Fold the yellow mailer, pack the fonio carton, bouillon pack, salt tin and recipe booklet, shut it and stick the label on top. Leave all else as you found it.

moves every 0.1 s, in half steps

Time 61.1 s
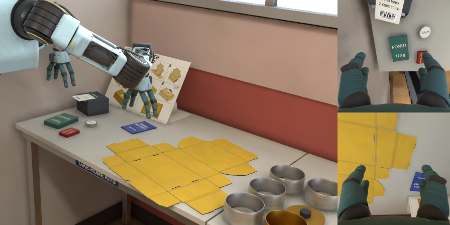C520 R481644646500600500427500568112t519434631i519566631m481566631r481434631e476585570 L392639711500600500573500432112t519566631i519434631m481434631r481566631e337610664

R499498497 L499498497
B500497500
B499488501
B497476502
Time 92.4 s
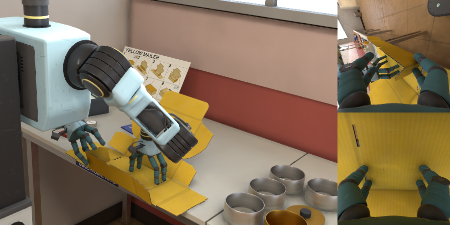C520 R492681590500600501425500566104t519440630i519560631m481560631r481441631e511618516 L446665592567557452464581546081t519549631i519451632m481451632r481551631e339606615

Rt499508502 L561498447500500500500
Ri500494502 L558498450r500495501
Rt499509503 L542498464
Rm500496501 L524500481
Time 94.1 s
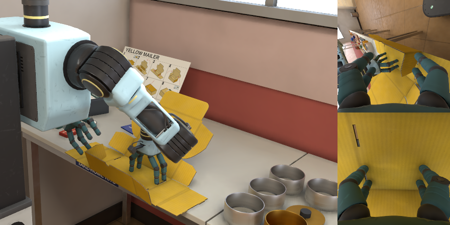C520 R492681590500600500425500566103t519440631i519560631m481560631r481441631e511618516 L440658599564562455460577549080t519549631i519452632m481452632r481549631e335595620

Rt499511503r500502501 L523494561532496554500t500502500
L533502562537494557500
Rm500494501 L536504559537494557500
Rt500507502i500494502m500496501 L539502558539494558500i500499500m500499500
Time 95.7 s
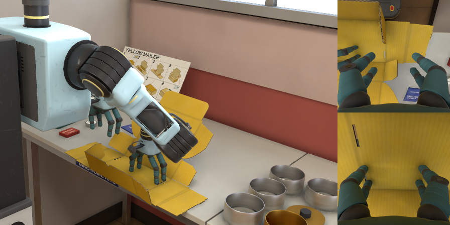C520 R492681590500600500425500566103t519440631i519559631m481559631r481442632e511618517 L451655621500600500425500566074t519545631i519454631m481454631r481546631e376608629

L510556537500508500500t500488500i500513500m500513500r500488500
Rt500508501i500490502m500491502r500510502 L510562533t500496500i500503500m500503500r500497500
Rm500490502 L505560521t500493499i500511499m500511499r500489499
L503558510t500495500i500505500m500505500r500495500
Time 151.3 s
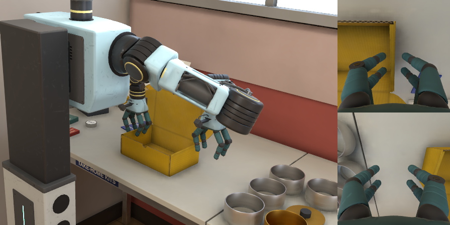C520 R543652578500600500426500567058t519463631i519537631m481537631r481463631e547590502 L478664647500600500426500567031t519524631i519477631m481476631r481524631e403613660

L476454521
L474480520
L480502516
L486514510
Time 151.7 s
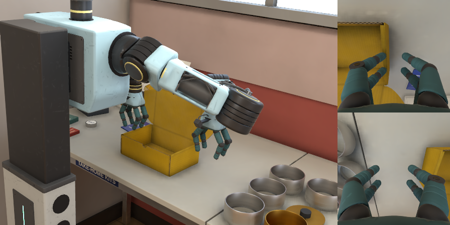C520 R543652578500600500426500567058t519463631i519537631m481537631r481463631e547590502 L475661650500600500426500567031t519524631i519477631m481476631r481524631e399611662

L492520504
L495520502i500499501
L495524502m500500501
L495524502m500499501
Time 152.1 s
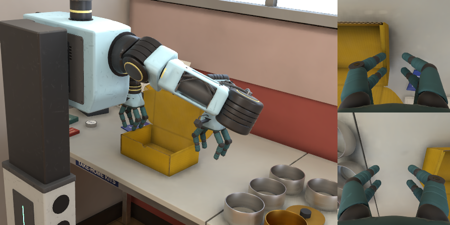C520 R542651578500600500426500567058t519463631i519537631m481537631r481463631e547590503 L475662650501600499426501567031t519524631i519477630m481477630r481524631e398611662

hold
Lm500498502
Li500498502
Li500497502
Lt500501500i500496502m500496502r500501500
L492504504t500513500i500481502m500482502r500513500
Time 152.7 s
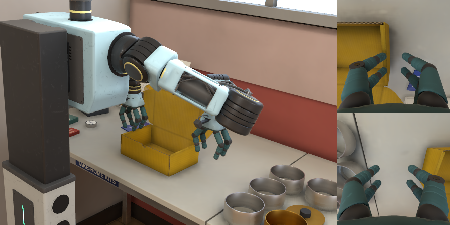C520 R542652578500600500426500567058t519463631i519537631m481537631r481463631e547590503 L475662650502600499426502567031t519524631i519477630m481477630r481524631e398611662

L490476505t500525500i500465500m500465500r500525500
L469462517503498503500t500531500i500451496m500451496r500534500
L440456532503496503500t500527500i500459495m500457494r500531500
L409470549502494501500i500483498m500482498
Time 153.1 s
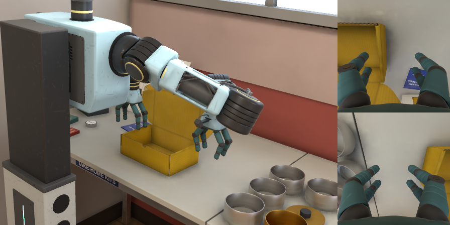C520 R543652579500600500426500567058t519463631i519537631m481537631r481463631e547590503 L471658653501600500425501566105t518556632i519434630m481434630r481555632e395609663

L388488560502494501500t500509499i500499501m500499501r500510499
L381504567500494500500t500504499i500506502m500506502
L383514569499494502500i500504502m500505502
L385522568499494502500
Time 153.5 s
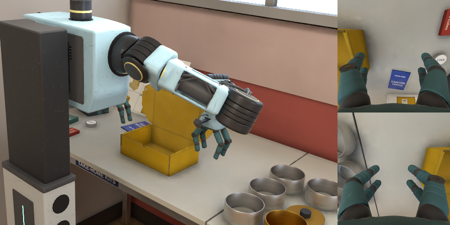C520 R542651578500600500426500567058t519463631i519537631m481537631r481463631e547590502 L453657663501600500423501564112t518565631i519433630m481433630r481565632e376601664

L385526568501492503500
L383528567
L383528567502494501500
L383530567500494500500
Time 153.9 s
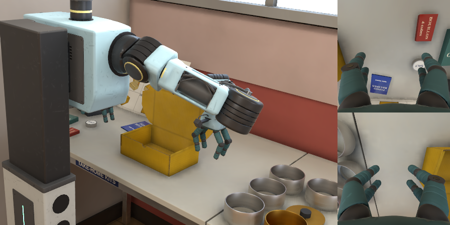C520 R542651579500600500426500567058t519463631i519537631m481537631r481463631e547590502 L435662674500600500421500561112t518565631i519434631m481434631r481565631e361588662

L383530567500492500500
L385528568500492500500
L385528568
L385528568502494501500
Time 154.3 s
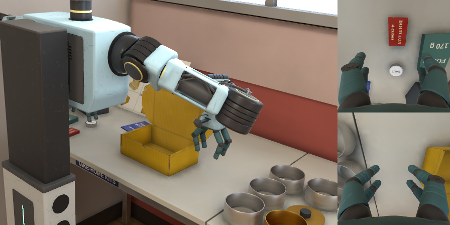C520 R542651579500600500426500567058t519463631i519537631m481537631r481463631e547590503 L418666684501600500418501558112t518565631i519434631m481434631r481565631e354576659

L383528567502494501500
L384528565502492501500
L384528565501492503500
L408522552
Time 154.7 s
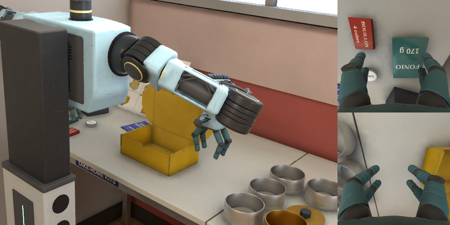C520 R542651579500600500426500567058t519463631i519537631m481537631r481463631e547590503 L398672696501600500416501554112t518565631i519434631m481434631r481565631e351569657

L441512535
hold
hold
L499500497
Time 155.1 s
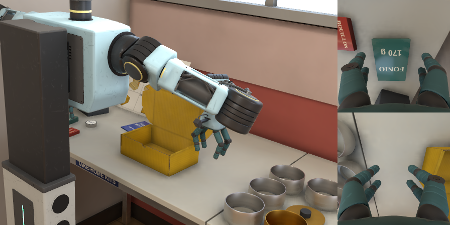C520 R542651579500600500426500567058t519463631i519537631m481537631r481463631e547590503 L390674700500600500415500553112t518565631i519434631m481434631r481565631e351569657

hold
Lt500494500i500505500m500505500r500496500
L501504496
L504508495t500495500r500496500
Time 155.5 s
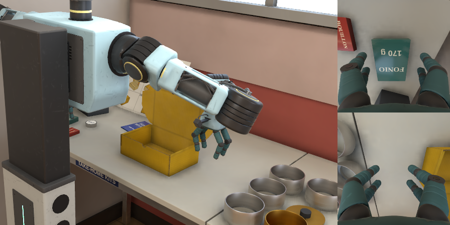C520 R542651579500600500426500567058t519463631i519537631m481537631r481463631e547590503 L390674700500600500415500553107t518561631i519438631m481438631r481562632e351569657

L505510493t500497500i500504500m500504500r500496500
L505512493i500504500m500504500r500496500
L502512494t500496501i500505501m500505501r500496501
L501514496t500499500i500502500m500501500r500499500
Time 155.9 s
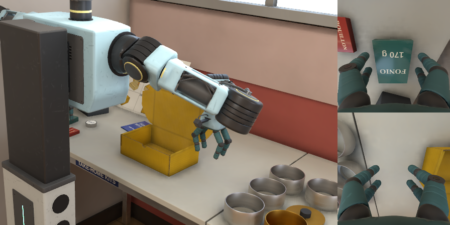C520 R542651579500600500426500567058t519463631i519537631m481537631r481463631e547590503 L391676699500600500415500553099t518557631i519442632m481442632r481558632e352571657

L501514496t500497501i500504501m500504501r500497501
L501514498t500501499i500499499m500499499r500500499
L501514498i500499499
L501514498
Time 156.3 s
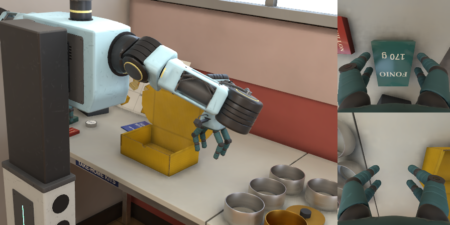C520 R542651579500600500426500567058t519463631i519537631m481537631r481463631e547590503 L391678699500600500415500553097t518556631i519443631m481443631r481557632e352573657

L501514498t500501500
L499514497
L499512497
hold
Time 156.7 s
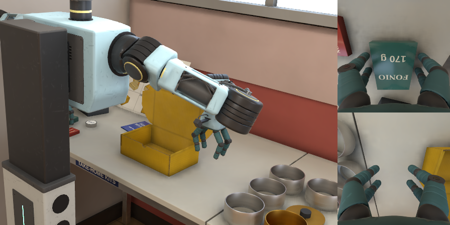C520 R542651579500600500426500567058t519463631i519537631m481537631r481463631e547590503 L391681699500600500415500553098t518557631i519443631m481442631r481557631e352575658

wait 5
L499498497
hold
hold
L499498497t500495500i500505500m500506500r500495500
hold
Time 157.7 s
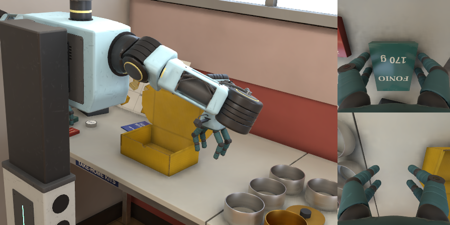C520 R542651579500600500426500567058t519463631i519537631m481537631r481463631e547590503 L391681699500600500415500553097t518556631i519444631m481443631r481556631e352575658

Lt500495500i500505500m500506500r500495500
Lt500495500i500505500m500506500r500495500
Lt500495500i500506500m500506500r500495500
Lt500495500i500506500m500506500r500495500
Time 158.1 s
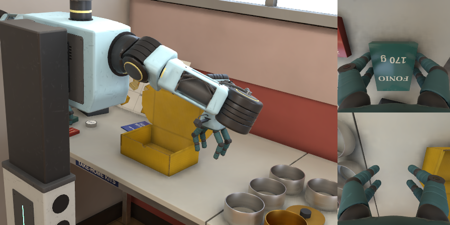C520 R542651579500600500426500567058t519463631i519537631m481537631r481463631e547590503 L391681699500600500415500553084t519550631i519450631m481450631r481550631e352575658

Lt500498500i500506500m500501500r500495500
Lt500497501i500504501m500505501
Lt500493501i500509501m500510501r500491501
Li500510501m500511501
Lt500494500
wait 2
L499484497
L501466498
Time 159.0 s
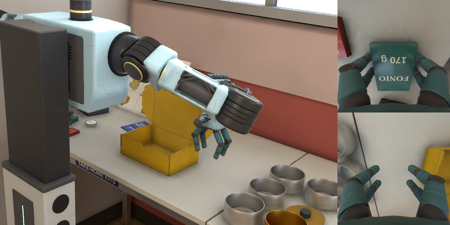C520 R542651579500600500426500567058t519463631i519537631m481537631r481463631e547590503 L391681699500600500415500553080t519548631i519452631m481452631r481548631e352574658

L501434496
L509408493
L529396476
L552400459500502500500
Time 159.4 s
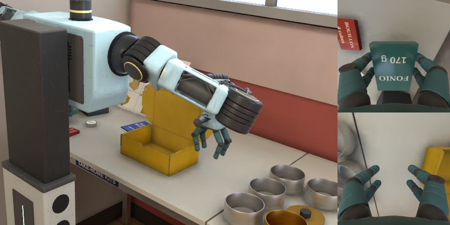C520 R542651579500600500426500567058t519463631i519537631m481537631r481463631e547590503 L392669698500600500415499553080t519548631i519452631m481452631r481548631e351565656

L578414440
L593430429498504499500
L604452422498506499500
L609470417
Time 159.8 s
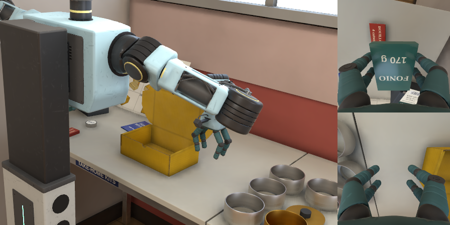C520 R542651579500600500426500567058t519463631i519537631m481537631r481463631e547590503 L406657688499600500416499555080t519548631i519452631m481452631r481549631e350561656

L614486417501506498500
L614494415501506498500
L614496415
L614496415501504498500e557622524
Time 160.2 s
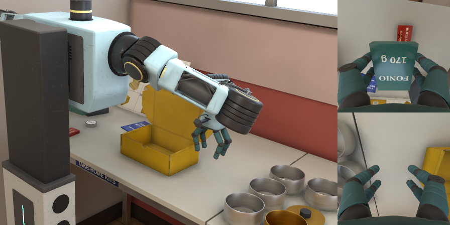C520 R542651579500600500426500567058t519463631i519537631m481537631r481463631e547590503 L424655675499600500418499558080t519548631i519452631m481452631r481549631e354575659

L614498415501504498500e573622521
L616498416501506498500
L614498415499506497500
L614498415499506497500
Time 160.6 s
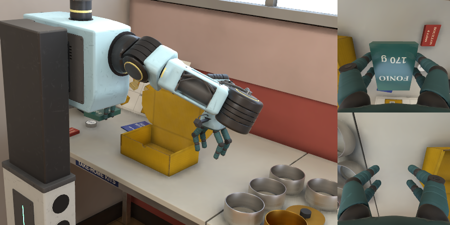C520 R542651579500600500426500567058t519463631i519537631m481537631r481463631e547590503 L441656663500600500420499559080t519548631i519452631m481452631r481549631e367595662

L615498413499506497500
L615496413
L615496413501506498500
L613496414
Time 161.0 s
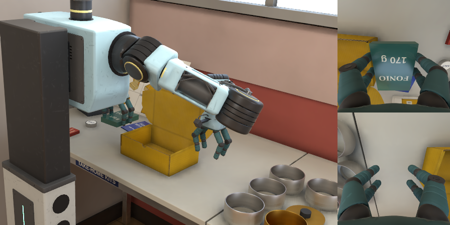C520 R542651579500600500426500567058t519463631i519537631m481537631r481463631e547590503 L462656648500600500421500562080t519548631i519452631m481452631r481548631e387609662

L613498414501506498500
L613498414e637522478
L613496414501506498500e636504480
L612496416501506498500e633496472
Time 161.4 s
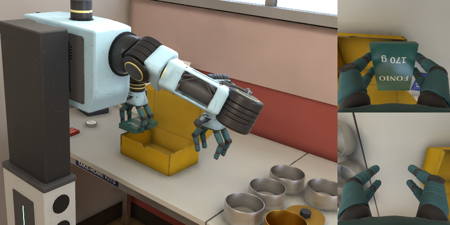C520 R543652578500600500426500567058t519463631i519537631m481537631r481463631e547590503 L480656635500600500423500564080t519548631i519452631m481452631r481549631e409614658

L612496416499506497500
L609500417499506497500
L601516423
L584536434499504497500
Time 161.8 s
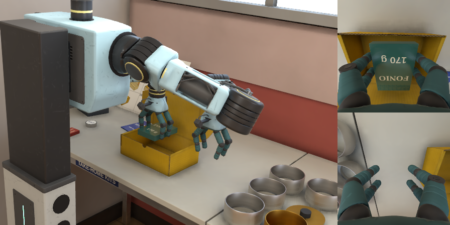C520 R543652578500600500426500567058t519463631i519537631m481537631r481463631e547590502 L499656622500600500425499566080t519548631i519452631m481452631r481548631e429614651

L556564456
L529584478
L509596493
L498596499
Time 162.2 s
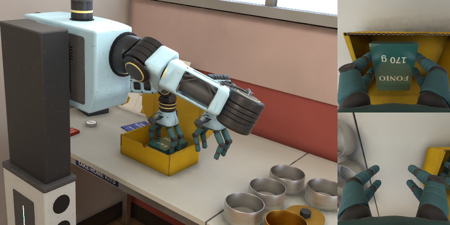C520 R543652578500600500426500567058t519463631i519537631m481537631r481463631e547590503 L506668616500600500426500567080t519548631i519452631m481452631r481548631e435615644

L496582501
L495562502
L495536502
L496516501
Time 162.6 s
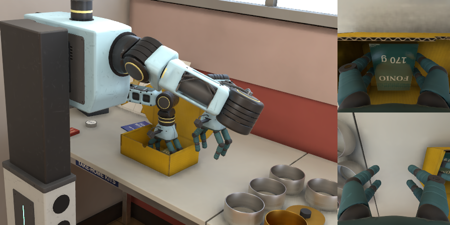C520 R543652578500600500426500567058t519463631i519537631m481537631r481463631e547590503 L506679616500600500426500567080t519548631i519452631m481452631r481548631e434618641

hold
hold
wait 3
L497498501
L495498502
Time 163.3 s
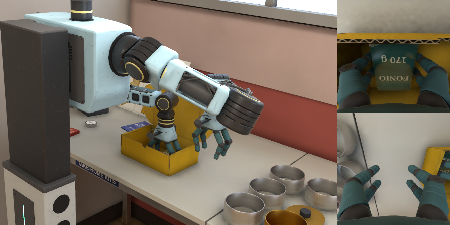C520 R543652578500600500426500567058t519463631i519537631m481537631r481463631e547590503 L506680616500600500426501567080t519548631i519452631m481452631r481548631e433618641

L495498502502500501500
hold
hold
L498498499
hold
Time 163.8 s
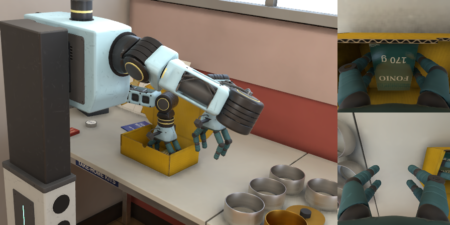C520 R543652578500600500426500567058t519463631i519537631m481537631r481463631e547590503 L506680616500600500426500567080t519548631i519452631m481452631r481548631e434618641

Lt500495500i500507500m500507500r500493500
Lt500498500i500502500m500502500r500498500
Lt500501500i500499500m500499500r500501500
Lt500503500i500497500m500497500r500503500
Lt500505500i500495500m500495500r500505500
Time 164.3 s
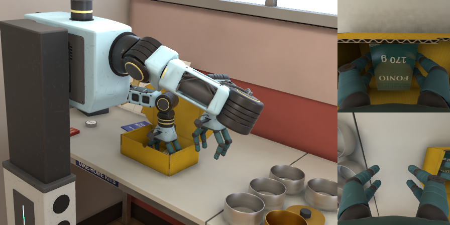C520 R543652578500600500426500567058t519463631i519537631m481537631r481463631e547590503 L506680616500600500426500567084t519550631i519450631m481450631r481550631e434618641

Lt500507500i500494500m500494500r500507500
Lt500504500i500496500m500496500r500504500
hold
L497496501
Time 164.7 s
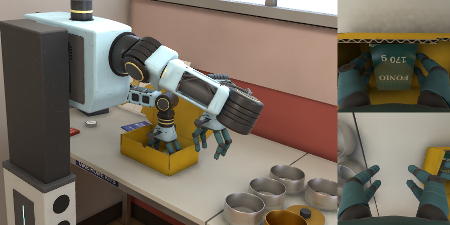C520 R543652578500600500426500567058t519463631i519537631m481537631r481463631e547590503 L506680616500600501426500567094t519555631i519445631m481445631r481555631e434618641

L496484501
L492466504
L486436510
L481410517
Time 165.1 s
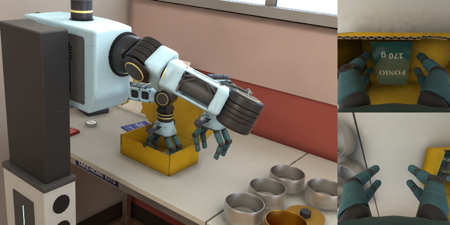C520 R543652578500600500426500567058t519463631i519537631m481537631r481463631e547590503 L505674617500600501426500567094t519555631i519445631m481445631r481555631e433617643

L479388518
L473382522
L452408540499498502500
L427442563
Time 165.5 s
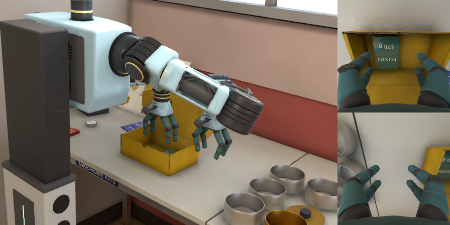C520 R543652578500600500426500567058t519463631i519537631m481537631r481463631e547590503 L500657622501600500426500567094t519555631i519445631m481445631r481555631e430614649

L405474585499496502500
L393490594
L388498596499496502500
L388500596
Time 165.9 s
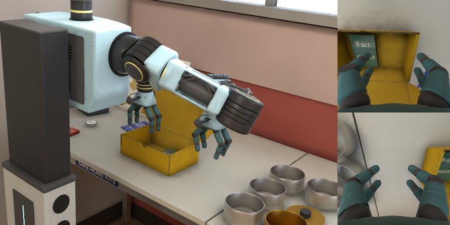C520 R542651579500600500426500567058t519463631i519537631m481537631r481463631e547590502 L484655637501600500424501565094t519555631i519445631m481445631r481555631e414613658

L390502597501496503500
L390502597502496501500
L389504595
L385506591500496500500
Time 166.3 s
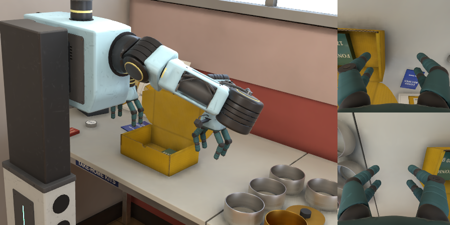C520 R543652578500600500426500567058t519463631i519537631m481537631r481463631e547590502 L466656652501600500423501564094t519555631i519445631m481445631r481555631e393608664

L379514579499496502500
L374526564
L371536548501496503500
L368542539
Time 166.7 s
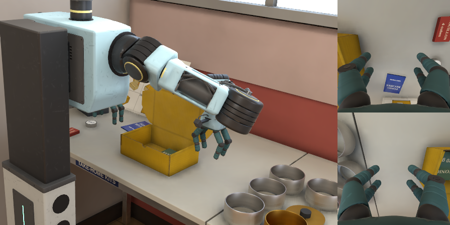C520 R542651579500600500426500567058t519463631i519537631m481537631r481463631e547590502 L446660662500600500422500562094t519555631i519445631m481445631r481555631e372598663

L368546532502496501500
L367548530500496500500
L367548530500496500500
L367548530499496502500
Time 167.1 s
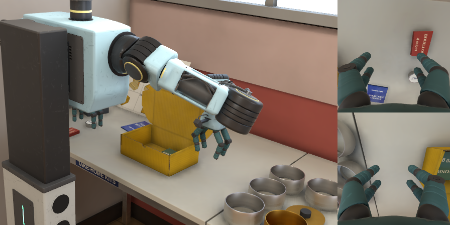C520 R542651579500600500426500567058t519463631i519537631m481537631r481463631e547590503 L425668668501600500420500561094t519555631i519445631m481445631r481555631e357583660

L366546532
L374544528500496500500
L408530521
L447516511
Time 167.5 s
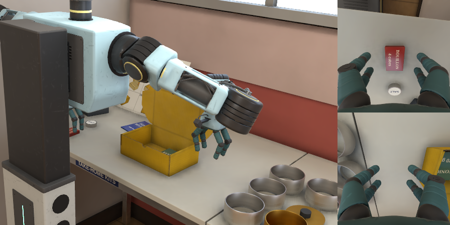C520 R542651579500600500426500567058t519463631i519537631m481537631r481463631e547590503 L407675672501600500419501559094t519555631i519445631m481445631r481555631e351570657

hold
hold
hold
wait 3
L503500497
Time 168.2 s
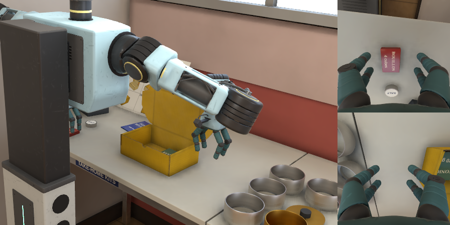C520 R542651579500600500426500567058t519463631i519537631m481537631r481463631e547590503 L405675672501600500419500559094t519555631i519445631m481445631r481555631e351568657

hold
hold
hold
hold
L499502496t500488500i500512500m500512500r500489500
